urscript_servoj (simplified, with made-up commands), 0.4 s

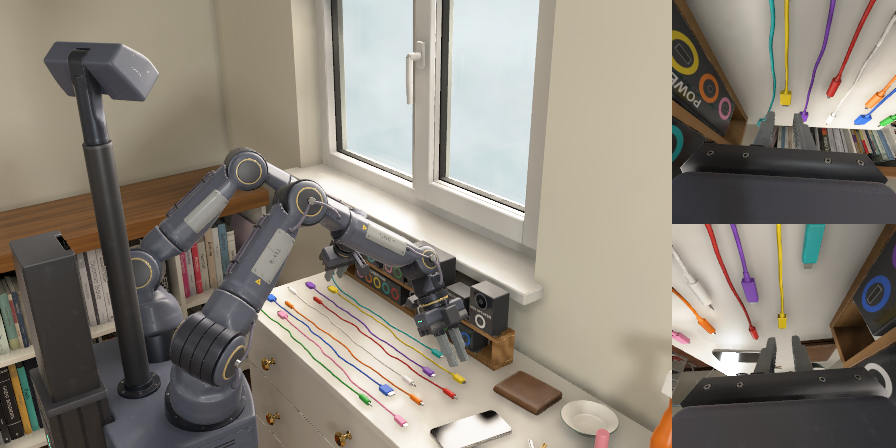R joints -30 63 -52 77 -11 50 93, 581 -311 54, 5 -55 -84, 100 8 0, 22. L joints -22 59 -13 72 -44 70 123, 580 190 54, 3 54 -84, -100 6 0, 26. Torso joints 513. Base. Camera -311 -1281 927, 48 79 -39, 84 -54 -4
right: servoj([-0.5300, 1.1052, -0.9113, 1.3459, -0.1902, 0.8758, 1.6218])
right: rq_move(204)
left: servoj([-0.3767, 1.0304, -0.2215, 1.2511, -0.7658, 1.2211, 2.1501])
left: rq_move(195)
set_torso([0.513])
set_base([0.000, 0.000, 0.0000])

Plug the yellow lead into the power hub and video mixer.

right: servoj([-0.5186, 1.1193, -0.9171, 1.3104, -0.1688, 0.9294, 1.6559])
left: servoj([-0.3799, 1.0474, -0.2283, 1.2211, -0.7397, 1.2589, 2.1844])
